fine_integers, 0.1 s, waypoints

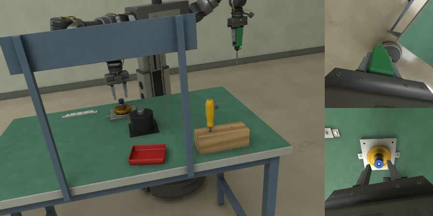R 369 -433 101, 0 0 -100, 16 99 0, 45. L 395 317 255, 0 0 -100, 0 -100 0, 42. Base. Camera 1594 -835 575, -81 42 -41, 49 86 -10
36924,-43251,10125,2489,31315,27,4544,39547,31667,25450,31377,-6,-11,4179,0,0,0

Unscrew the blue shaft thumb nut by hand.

36945,-43263,8747,2575,31324,37,1644,39569,31669,25521,31430,-3,6,3011,-2,0,0
